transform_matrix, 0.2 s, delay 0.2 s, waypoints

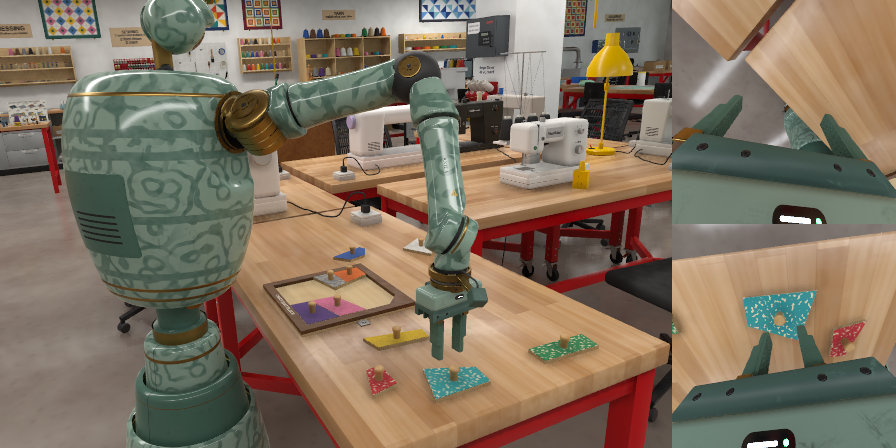R 31 -640 66, -1 1 -100, -88 47 1, 36. L 484 335 136, 1 0 -100, 0 -100 0, 110. Base. Camera -747 -898 547, 82 50 -29, 50 -86 -5
right matrix: -0.474 -0.880 -0.007 0.031 -0.880 0.474 0.011 -0.640 -0.006 0.011 -1.000 0.066; gripper: 0.036
left matrix: 1.000 -0.001 0.006 0.484 -0.001 -1.000 0.005 0.335 0.006 -0.005 -1.000 0.136; gripper: 0.110
base: 0.000 0.000 0.000

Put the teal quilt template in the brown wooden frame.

right matrix: -0.502 -0.865 -0.008 0.025 -0.865 0.502 0.006 -0.649 -0.001 0.010 -1.000 0.066
left matrix: 1.000 0.000 0.000 0.485 0.000 -1.000 0.000 0.336 0.000 0.000 -1.000 0.135
